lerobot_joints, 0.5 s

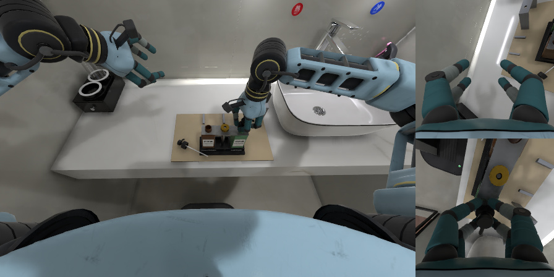R joints 95 46 -91 118 -85 90 -128, 401 -129 173, -1 1 -100, 94 35 0, 8, tips 19 -11 130, 19 13 130, -19 11 130, -19 -10 130. L joints 88 70 -67 127 -98 61 -109, 501 153 327, 62 -44 -64, -78 -31 -54, 51, tips 19 34 131, 19 -34 131, -19 -34 131, -19 34 131. Torso joints 630. Camera 120 -1 563, 50 -1 -86, -2 -100 0
{"right_j1.pos": 95.4, "right_j2.pos": 45.8, "right_j3.pos": -90.8, "right_j4.pos": 118.2, "right_j5.pos": -84.8, "right_j6.pos": 90.3, "right_j7.pos": -127.9, "right_grip.pos": 7, "right_thumb_x.pos": 19.2, "right_thumb_y.pos": -11.3, "right_thumb_z.pos": 129.6, "right_index_x.pos": 18.6, "right_index_y.pos": 12.6, "right_index_z.pos": 130.4, "right_middle_x.pos": -18.6, "right_middle_y.pos": 10.6, "right_middle_z.pos": 129.7, "right_ring_x.pos": -18.6, "right_ring_y.pos": -10.0, "right_ring_z.pos": 130.3, "left_j1.pos": 87.7, "left_j2.pos": 69.8, "left_j3.pos": -66.7, "left_j4.pos": 127.2, "left_j5.pos": -98.0, "left_j6.pos": 61.4, "left_j7.pos": -109.4, "left_grip.pos": 46, "left_thumb_x.pos": 18.7, "left_thumb_y.pos": 33.7, "left_thumb_z.pos": 131.0, "left_index_x.pos": 18.6, "left_index_y.pos": -33.6, "left_index_z.pos": 131.1, "left_middle_x.pos": -18.6, "left_middle_y.pos": -34.0, "left_middle_z.pos": 131.0, "left_ring_x.pos": -18.6, "left_ring_y.pos": 34.1, "left_ring_z.pos": 131.2, "t1.pos": 629.8}

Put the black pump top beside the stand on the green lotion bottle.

{"right_j1.pos": 94.6, "right_j2.pos": 44.9, "right_j3.pos": -92.0, "right_j4.pos": 118.5, "right_j5.pos": -86.8, "right_j6.pos": 90.1, "right_j7.pos": -126.7, "right_grip.pos": 0, "right_thumb_x.pos": 19.0, "right_thumb_y.pos": -3.7, "right_thumb_z.pos": 126.3, "right_index_x.pos": 19.6, "right_index_y.pos": -3.3, "right_index_z.pos": 123.5, "right_middle_x.pos": -17.6, "right_middle_y.pos": -1.1, "right_middle_z.pos": 124.8, "right_ring_x.pos": -18.6, "right_ring_y.pos": 5.6, "right_ring_z.pos": 122.8, "left_j1.pos": 87.7, "left_j2.pos": 69.9, "left_j3.pos": -66.7, "left_j4.pos": 127.3, "left_j5.pos": -98.0, "left_j6.pos": 61.4, "left_j7.pos": -109.4, "left_grip.pos": 46, "left_thumb_x.pos": 18.7, "left_thumb_y.pos": 33.9, "left_thumb_z.pos": 131.0, "left_index_x.pos": 18.6, "left_index_y.pos": -33.2, "left_index_z.pos": 131.3, "left_middle_x.pos": -18.6, "left_middle_y.pos": -33.5, "left_middle_z.pos": 131.2, "left_ring_x.pos": -18.6, "left_ring_y.pos": 33.3, "left_ring_z.pos": 130.6, "t1.pos": 629.8}
